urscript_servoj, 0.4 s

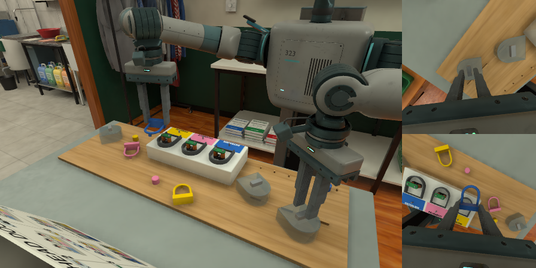R joints 112 54 -99 113 -76 93 36, 543 -299 1015, 1 -1 -100, 39 -92 1, 51. L joints 97 36 -92 111 -84 90 40, 558 147 935, 0 0 -100, -57 -82 0, 26. Torso joints 634. Camera 971 186 1327, -69 -52 -50, -59 81 -3
servoj([1.9492, 0.9357, -1.7237, 1.9646, -1.3248, 1.6260, 0.6199]) # right
rq_move(153) # right
servoj([1.6954, 0.6277, -1.6090, 1.9365, -1.4694, 1.5659, 0.7054]) # left
rq_move(203) # left
set_torso([0.634])

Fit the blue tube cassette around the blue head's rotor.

servoj([1.9595, 0.7239, -1.6550, 2.1106, -1.2391, 1.5724, 0.6000]) # right
rq_move(173) # right
servoj([1.6946, 0.6271, -1.6086, 1.9347, -1.4680, 1.5657, 0.7048]) # left
